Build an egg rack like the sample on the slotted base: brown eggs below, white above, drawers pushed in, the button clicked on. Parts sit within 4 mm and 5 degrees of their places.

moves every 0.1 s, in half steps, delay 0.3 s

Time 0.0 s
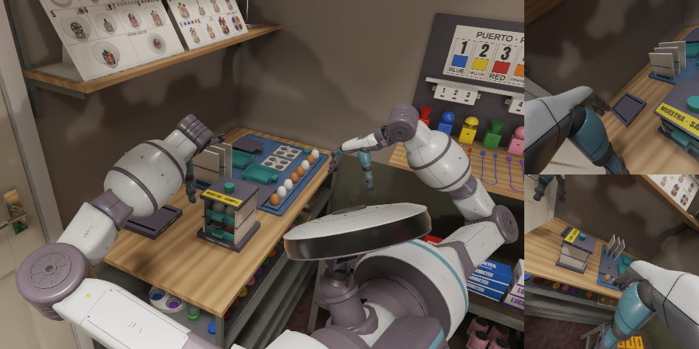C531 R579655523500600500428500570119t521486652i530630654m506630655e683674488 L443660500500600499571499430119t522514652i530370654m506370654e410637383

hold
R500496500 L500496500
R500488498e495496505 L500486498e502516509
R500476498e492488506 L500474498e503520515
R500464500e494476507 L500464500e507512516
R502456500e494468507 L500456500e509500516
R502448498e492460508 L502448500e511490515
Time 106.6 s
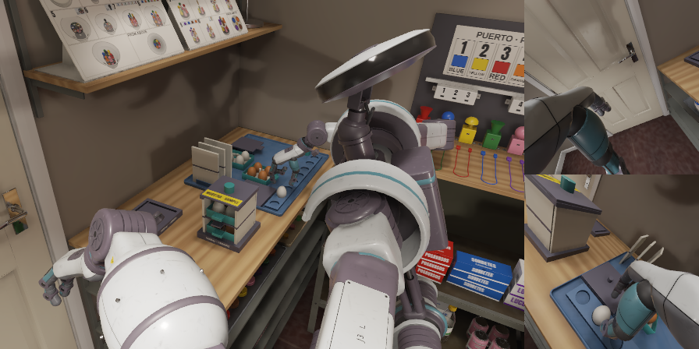C531 R531708598500600500401500512032t521522654i521594655m509554593e668639580 L422655386500600500596500471119t522514652i530370654m506370654e516605284

R500530502
R500524500
R500514498
hold
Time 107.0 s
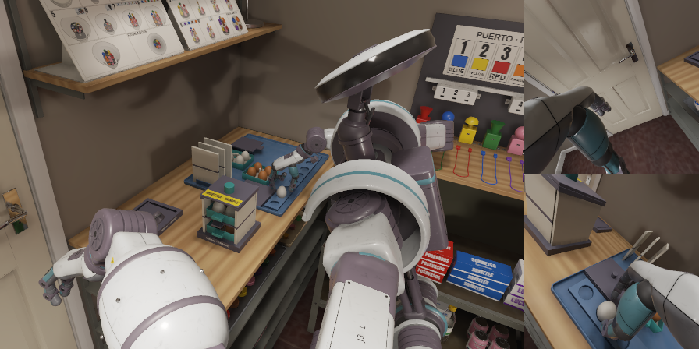C531 R531716598500600501401500512032t521522654i521594655m509554593e667641580 L422655386500600500596500471119t522514652i530370654m506370654e516605284

hold
Rt500503500i500498500
Rt501506500i501495500
hold
Rt500505500i500495500
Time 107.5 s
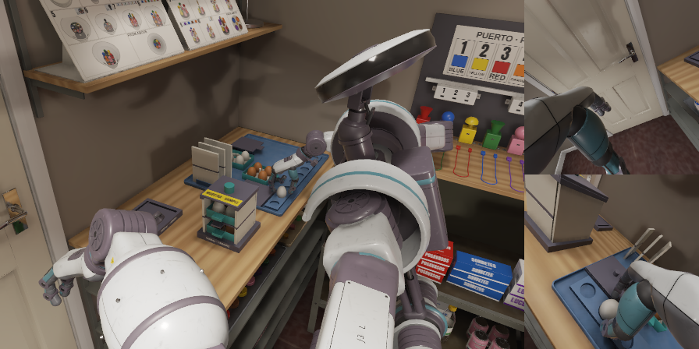C531 R531718598500600501401500512031t521523654i521594655m509554593e667641580 L422655386500600500596500471119t522514652i530370654m506370654e516605284

Rt500505500i500495500
Ri501495500
Rt500505500i501495500
Rt500503499i500497499m500500499
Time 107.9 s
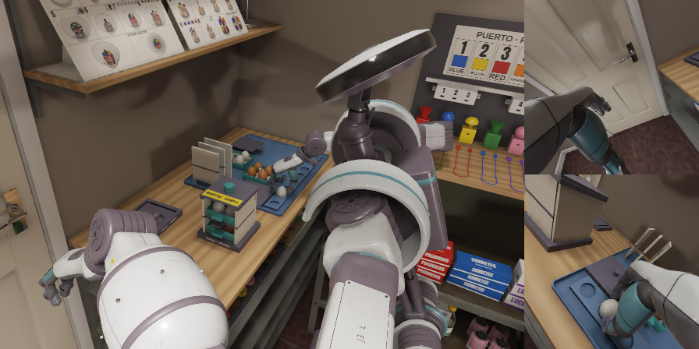C531 R531718598500600501401500512022t521529654i522588655m509554593e667641580 L422655386500600500596500471119t522514652i530370654m506370654e516605284

Rt500507498i500493498m500500496
Rt501511497i501490498
Rm500500496
Ri501490498m500500496
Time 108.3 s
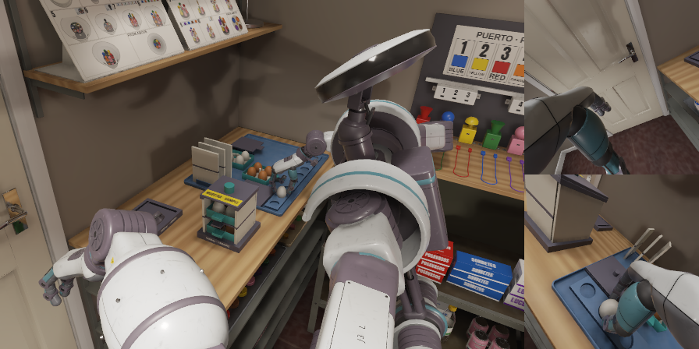C531 R531718598500600501401500512020t521530653i522586654m509554591e667641580 L422655386500600500596500471119t522514652i530370654m506370654e516605284

Rm500500496
Rm500500496
hold
R500496502m500500496
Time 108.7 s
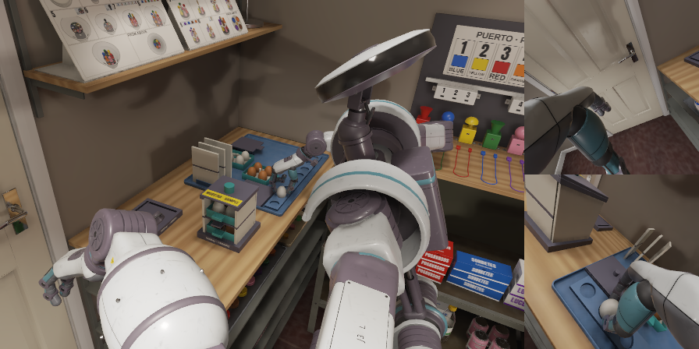C531 R531718598500600501401500512019t522531653i522586655m509555585e667641580 L422655386500600500596500471119t522514652i530370654m506370654e516605284

R497476505e501488504
R491456512500498500500m500500496
R476446535500494500500
R460448561500492500500m500501498
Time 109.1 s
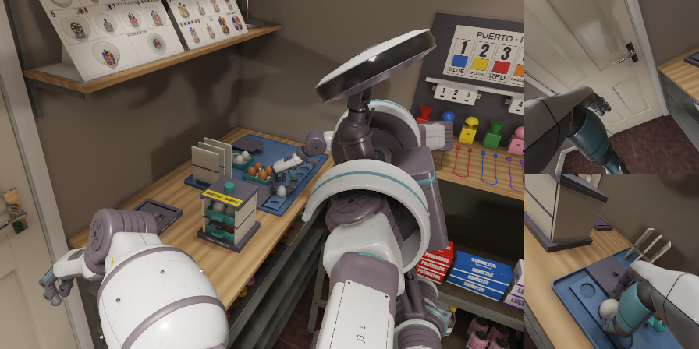C531 R531716599500600501401500512019t522531653i522586655m509555582e667640580 L422655386500600500596500471119t522514652i530370654m506370654e516605284

R445456578498490500500
R442466583498490500500
R442474585500490500500
R444480586502490500500e430472556
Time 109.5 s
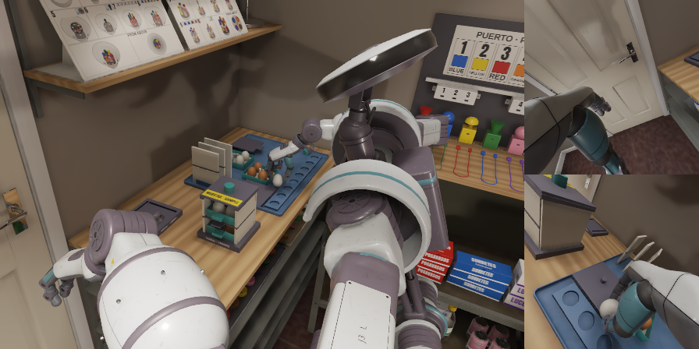C531 R523705609500600500400500506019t522531653i522586655m509555579e660636589 L422655385500600500596500471119t522514652i530370654m506370654e516605284

R444486586502488500500e426468555
R444490586502488500500e423468552
R441496587500490500500e417466551
R441496587500490500500e413460548
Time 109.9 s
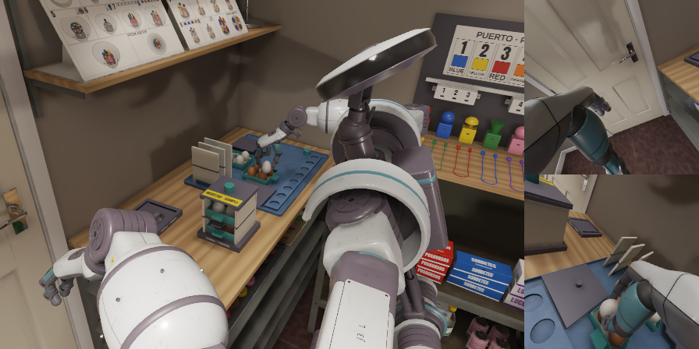C531 R511701627500600500400500498019t522531653i522586655m509556579e645631601 L422654386500600500596500471119t522514652i530370654m506370654e516605284

R443500588502490500500e410452545
R443500588502490500500
R444502586502490500500
R441498587502490500500
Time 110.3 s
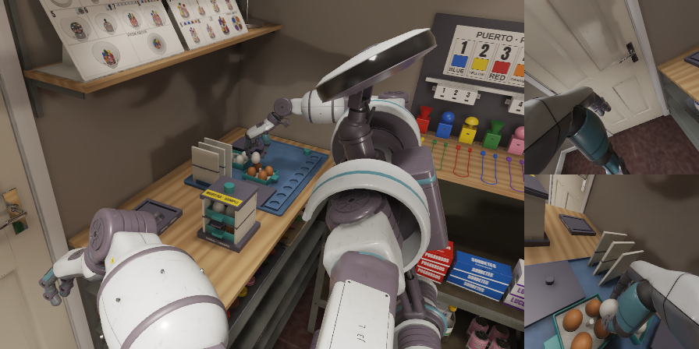C531 R499700645500600499400500490019t522531653i522586655m509556579e627622611 L422654386500600500596500471119t522514652i530370654m506370654e516605284

R443504588502490500500
R446504586502490500500
R450506577502492498500
R454504566502492498500
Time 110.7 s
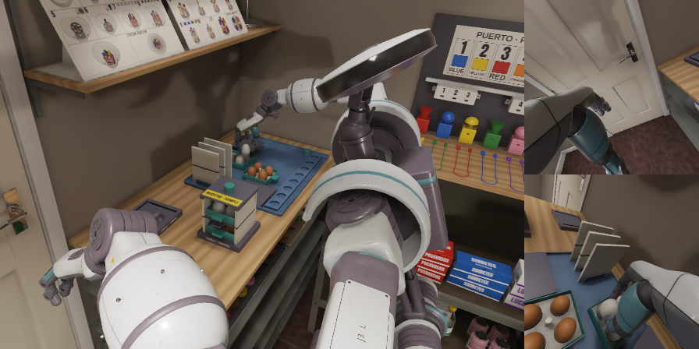C531 R487700663499600499402499482019t522531653i522586655m509556579e603609618 L422654386500600500596500471119t522514652i530370654m506370654e516605284

R467506548502494500500
R478504532
R491504514
R497500503
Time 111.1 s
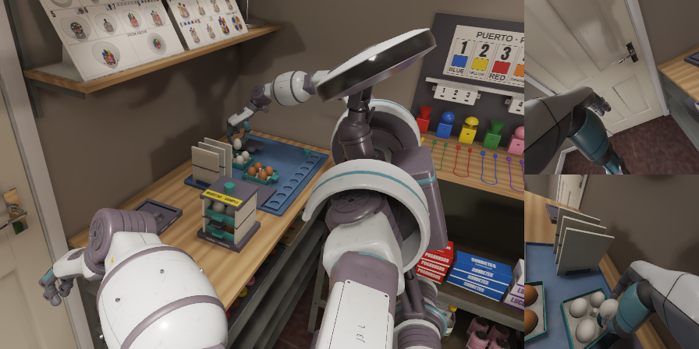C531 R477701677500600499403499476019t522531653i522586655m509556579e580606619 L422655386500600500596500471119t522514652i530370654m506370654e516605284

hold
hold
R502518500500498498500
R502536500
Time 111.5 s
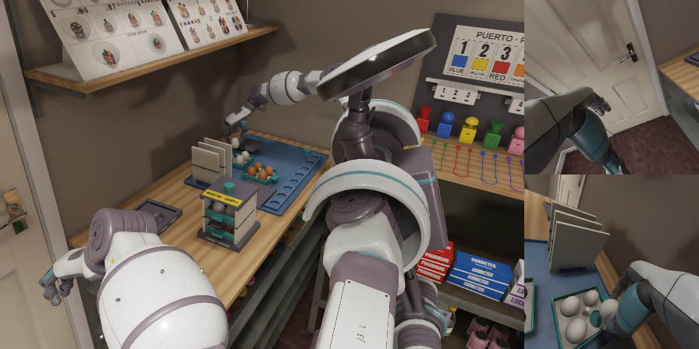C531 R476702679499600499403499476019t522531653i522586655m509556579e577606619 L422655386500600500596500471119t522514652i530370654m506370654e516605284

R502548500
R500548500
R500542500500498500500
R500534500
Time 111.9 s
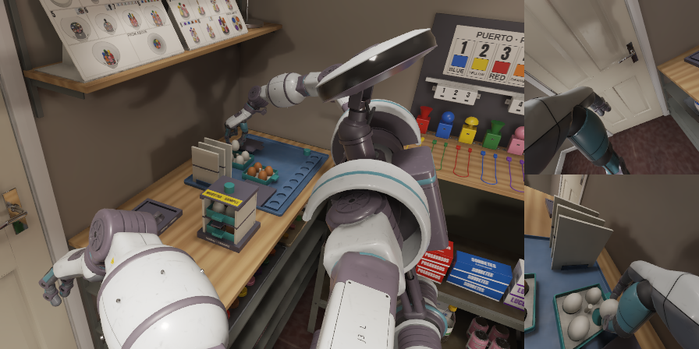C531 R476708679500600499403500475019t522531653i522586655m509556579e575609619 L422655386500600500596500471119t522514652i530370654m506370654e516605284

R500524500
R502518500
R500508500
R500504500t501507499i501492499
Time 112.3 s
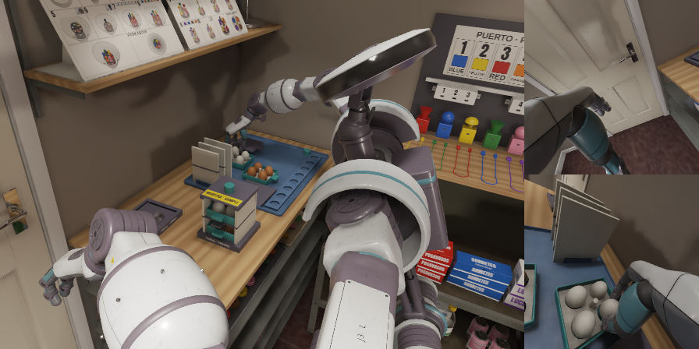C531 R476715679500600499403500474019t522531653i522586655m509556579e571612619 L422655386500600500596500471119t522514652i530370654m506370654e516605284

Rt500502500i500497500
Rt500499500i500501500
hold
Rt500499500i500501500
hold
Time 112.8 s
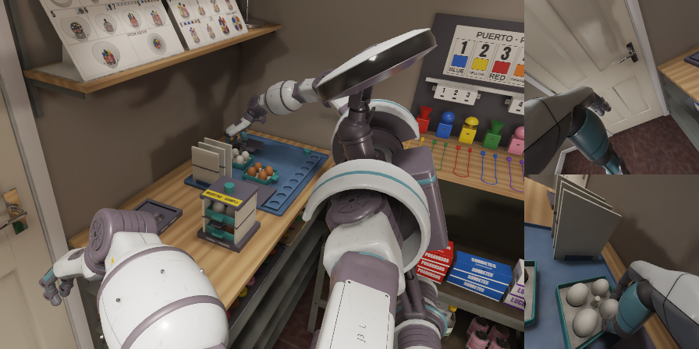C531 R476717679500600499403500475021t522530653i522587655m509556579e571613619 L422655386500600500596500471119t522514652i530370654m506370654e516605284

R502498500
R502484500t500499500
R500470500
R500458500t500499500m500499502
R500456500t500499500m500499507
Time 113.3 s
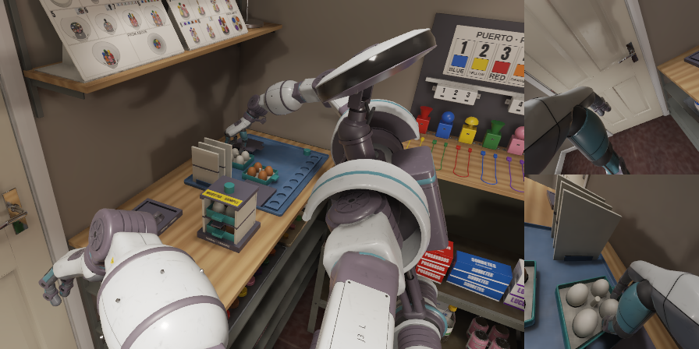C531 R477715679500600500403500474022t522529653i522588655m509556579e572612619 L422655386500600500596500471119t522514652i530370654m506370654e516605284

R500462500m500498509
R498474500m500499509
R500488500t500499500m499500507
Rm499501504
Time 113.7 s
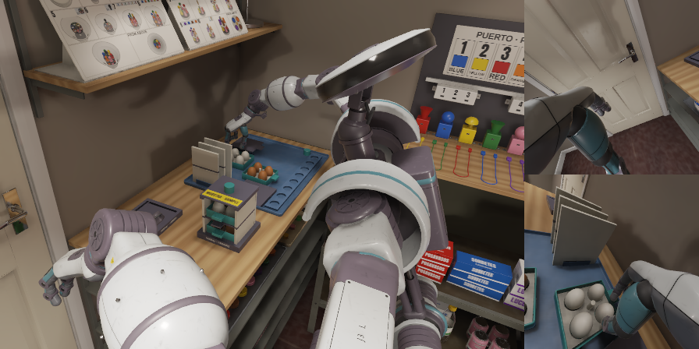C531 R477708679500600500403500475022t522529653i522588655m509554583e575609619 L422655386500600500596500471119t522514652i530370654m506370654e516605284

Rm500501502
Rm500501502
Ri500501500
Rt500495501i500507501m500501505
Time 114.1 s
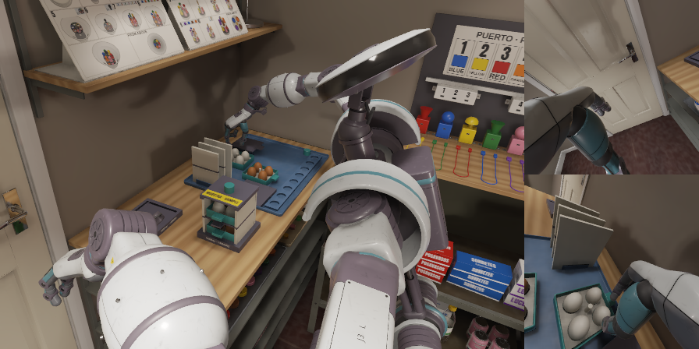C531 R477705679500600500403500475023t521528653i522588655m508554591e575608619 L422655386500600500596500471119t522514652i530370654m506370654e516605284

Rt500483502i500520502m499504524
Rt500471502i502527501m497530551
Rt500469499i503530498m496558553
Rt500477497i507522497m499568534
Rt500486496m500546510
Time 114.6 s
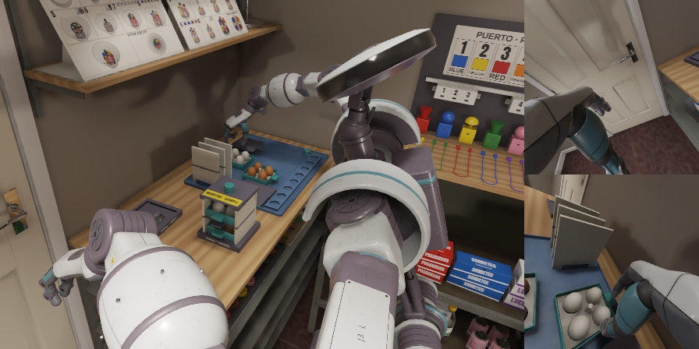C531 R477705679500600499403500474052t521511656i523608657m507560621e575608619 L422655386500600500596500471119t522514652i530370654m506370654e516605284

Rt500493498m501522500
hold
hold
Rm500501500
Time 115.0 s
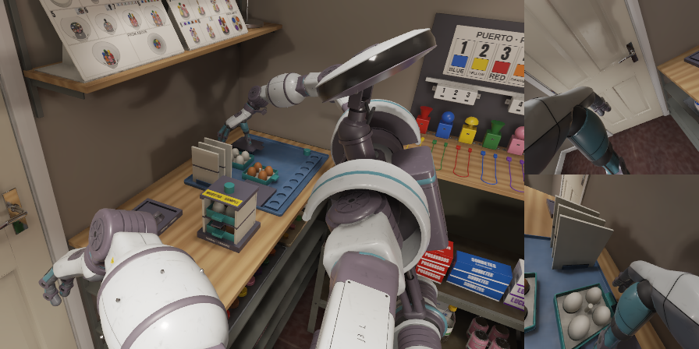C531 R477705679500600499403500474119t521487652i529628654m506627655e575608619 L422655386500600500596500471119t522514652i530370654m506370654e516605284

R498496498t500502500i500498500m500497500
R495480485t500505501i500495500m500494500
R491458469500502500500t500508501i500493500m500491500
R488436454t500509501i501494499m500494500
R485420441m500494500
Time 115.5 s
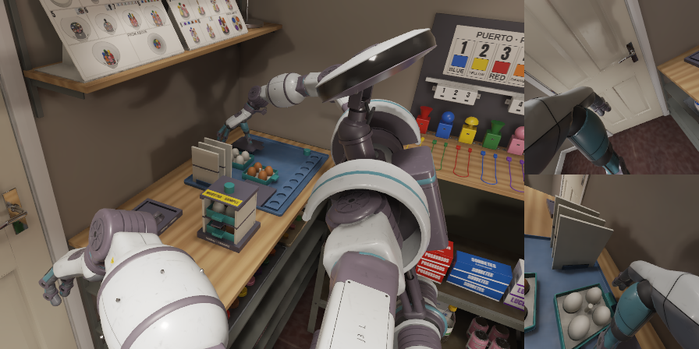C531 R476705678500600500403500474118t521488652i529624655m506628654e577607619 L422655386500600500596500471119t522514652i530370654m506370654e516605284

R482416434t500506500i500501499m500495500
R479418432498502502500t500501500i500502499m500499500
R477424429t500505500i500498500m500499500
R474432424498502500500t500501500i500499500m500498500
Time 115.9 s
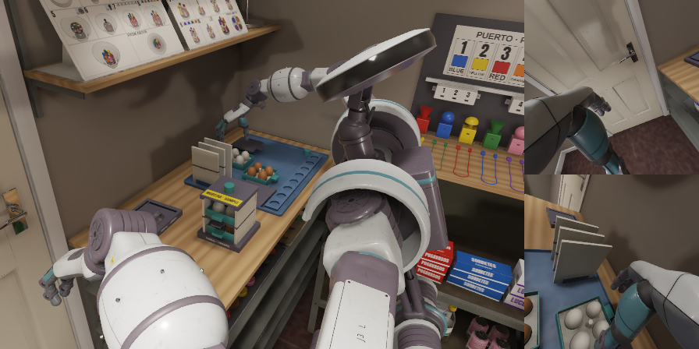C531 R474691668500600500403500475100t521497653i530616655m506619654e587601619 L422655386500600500596500471119t522514652i530370654m506370654e516605284

R468454415i500499500
R460478407500502500500
R454496404
R450498405500502502500
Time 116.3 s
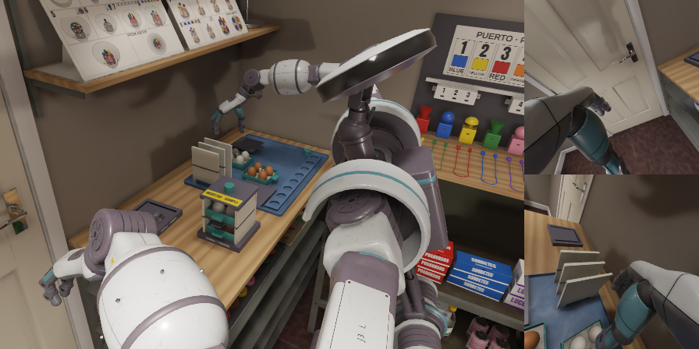C531 R469676653500600500403500477095t522501653i530616655m506617654e594599618 L422655386500600500596500471119t522514652i530370654m506370654e516605284

R447500406498502502500
R445500408498502500500
R443500407500502500500e451472497
R441500409500502502500e448466494
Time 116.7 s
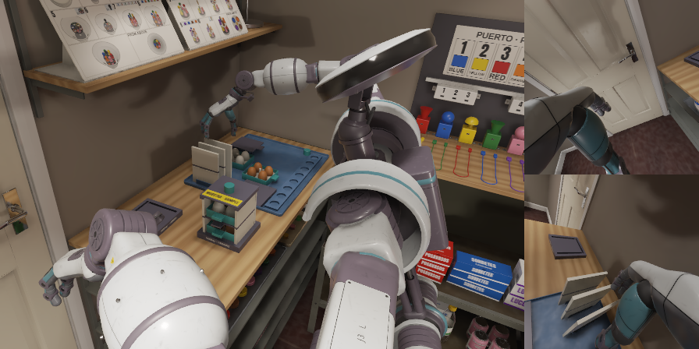C531 R459674633500600500402500479095t522500653i530616654m506616654e590594618 L422655386500600500596500471119t522514652i530370654m506370654e516605284

R440502413500502502500e436464492
R435502416500502502500
R432516419
R431528425500502502500
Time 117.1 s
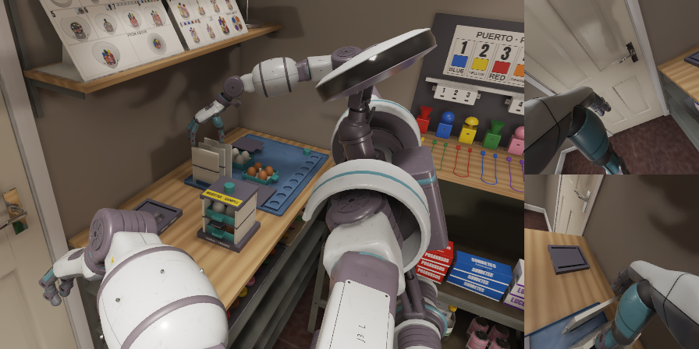C531 R447675614500600500402500481095t522500653i530616654m506616654e578586617 L422654386500600500596500471119t522514652i530370654m506370654e516605284

R433546434
R436560440500502500500
R436568447500502500500
R435568451500502502500
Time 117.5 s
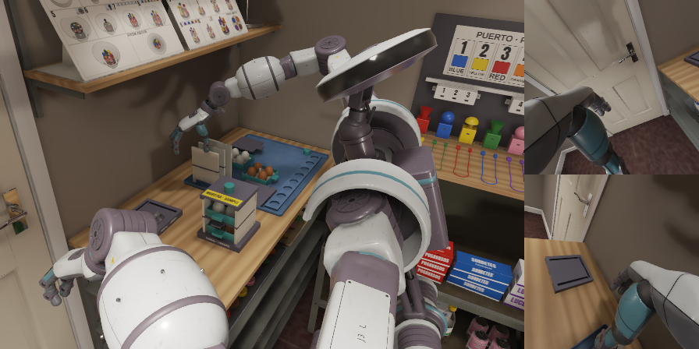C531 R433679598500600500402500482095t522500653i530616654m506616654e560579613 L422655386500600500596500471119t522514652i530370654m506370654e516605284

R433568452
R432568454502502502500
R432568454
R432568454502502502500e407528456
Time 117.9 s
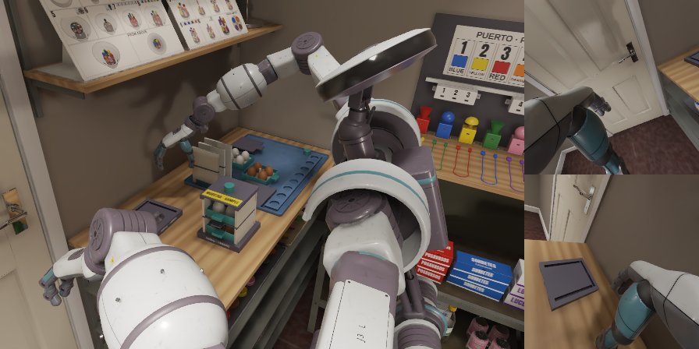C531 R418694585501600499401501484095t522500653i530616654m506616654e538580606 L422655386500600500596500471119t522514652i530370654m506370654e516605284

R439562460e424542464 Le500502500
R448556468e441546472
R462540479e466544486
R478530489500502502500e479530491
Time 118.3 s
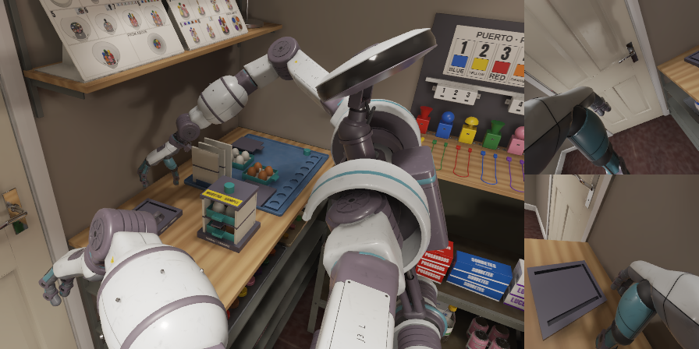C531 R406706576501600500401501485095t522500653i530616654m506616654e519586598 L422655385500600500596500471119t522514652i530370654m506370654e516605284

R492516498e489514495
Re498504500
hold
hold
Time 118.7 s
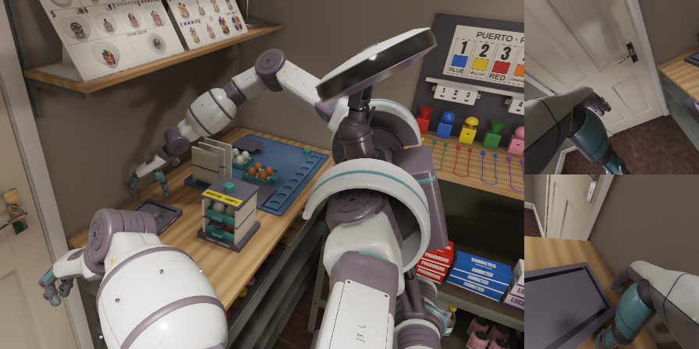C531 R399714571501600500401500486095t522500653i530616654m506616654e514593595 L422655386500600500596500471119t522514652i530370654m506370654e516605284

R502518502
R501534504e494526501
R502544502500502500500e497536503
R502536502e497532503
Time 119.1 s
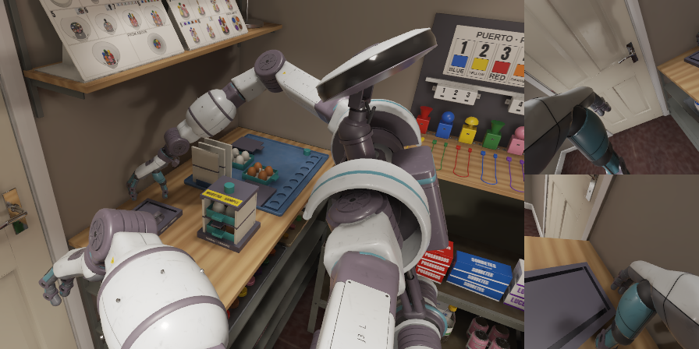C531 R399715571500600500401500486095t522500653i530616654m506616654e514594595 L422655386500600500596500471119t522514652i530370654m506370654e516605284

R501522494e496516499
R505510487e493498494
R505502479e490490492
R505502470e492490492
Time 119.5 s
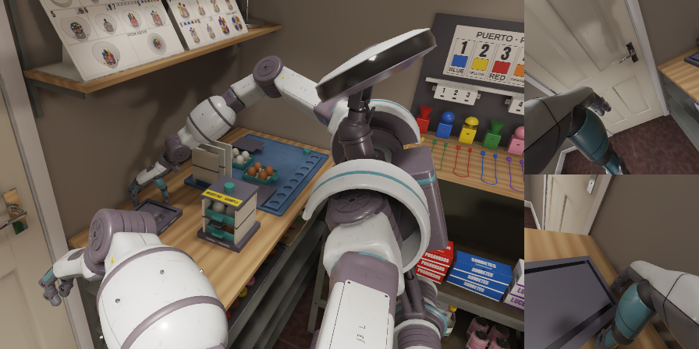C531 R399723572500600500401500487095t522500653i530616654m506616654e513600596 L422655386500600500596500471119t522514652i530370654m506370654e516605284

R503502462500504500500e491500494
R500500455e495504497
R500500455500504500500t504501500e500514502
R498500452500504500500t505501500
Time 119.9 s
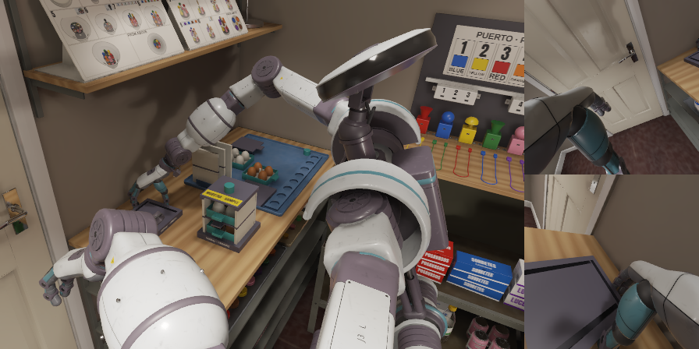C531 R400723567500600500401500487097t518499653i530617654m506616654e511598594 L422655386500600500596500471119t522514652i530370654m506370654e516605284

R498500454500506500500t505502501i500499501
R498500454500506500500t505502501
R498498454500506500500i500498500
R498500454
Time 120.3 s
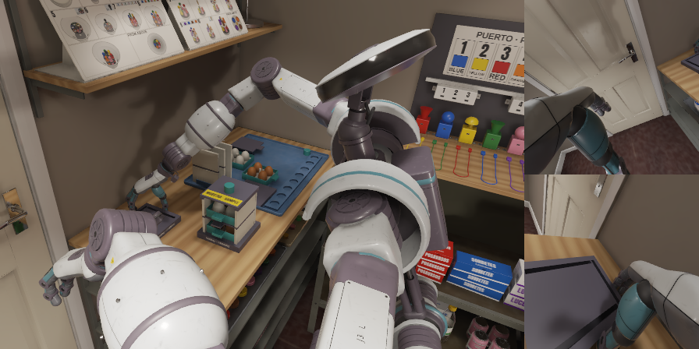C531 R400724557500600500400500490097t520499653i530617655m506616654e511601594 L422654386500600500596500471119t522514652i530370654m506370654e516605284

R500500457500504500500t504503501
R498500463500504500500
R499500469500504500500
R497500475t503504501
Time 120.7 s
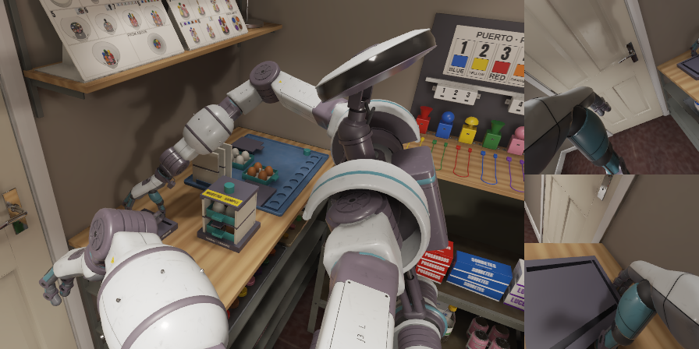C531 R400723549500600500400500493097t521498653i529616654m506616654e509603593 L422655386500600500596500471119t522514652i530370654m506370654e516605284

R500500484i501498501
R499498494
R497494505
R495484513t502502500i500499500
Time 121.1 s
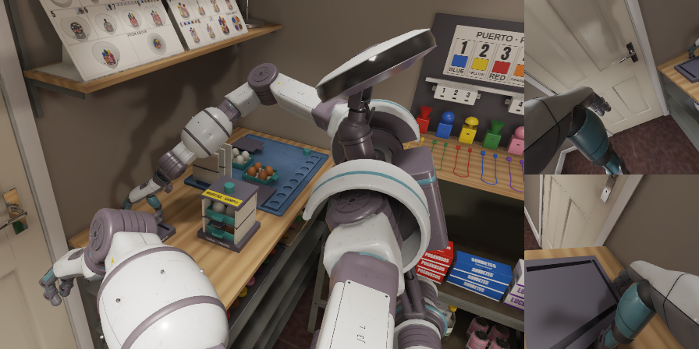C531 R399723544500600501400500495097t522499653i530616654m506616654e508604592 L422655386500600500596500471119t522514652i530370654m506370654e516605284

R495470513t499504500i499498500m500498500
R497460505t499506500i499497500m500497500
R500464500t498498499i500501499m500501500
R500476500
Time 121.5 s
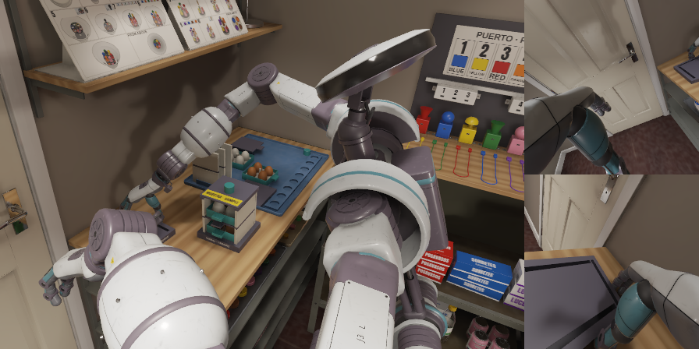C531 R399721545500600500400500495094t523501654i530615655m506616654e509602593 L422655386500600500596500471119t522514652i530370654m506370654e516605284

R500488500i500502500
hold
hold
hold
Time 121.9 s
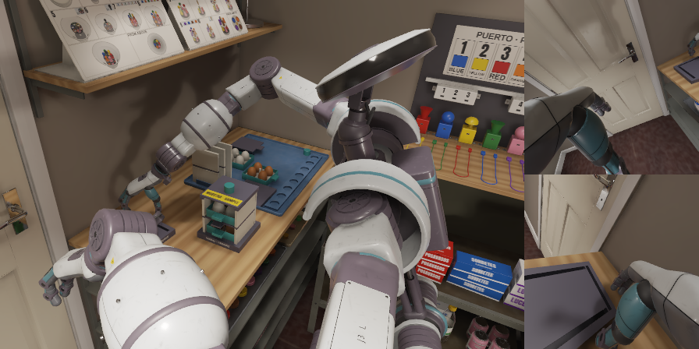C531 R398715546500600500400500495095t522501653i530616654m506616654e510598593 L422655386500600500596500471119t522514652i530370654m506370654e516605284

R508492512500510500500t500504501i500499500m500498501
R517484524500520500500t500507501i500496500m500494501
R527474537502530502500t500510500i500492500m500491500
R530468540502536502500t500511500i500490500m500490500
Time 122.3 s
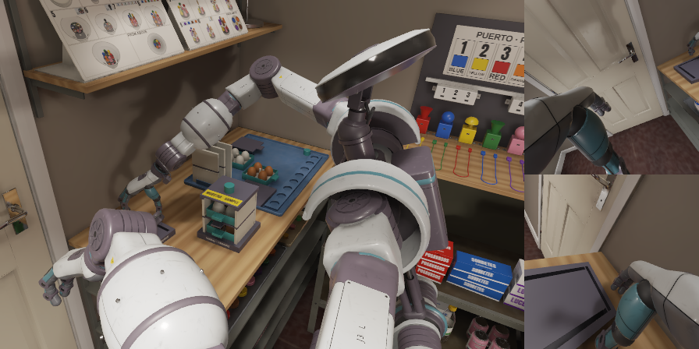C531 R399714546500600500400500498095t521501653i530616655m506616654e510598594 L422655386500600500596500471119t522514652i530370654m506370654e516605284

R533466544502538500500t500510500i500489500m500489500
R531468544502538500500t500510500i500489500m500489500
R531468544504540501500t500509500i500489500m500489500
R533470544504540501500t500509500i500489500m500489500e529496517
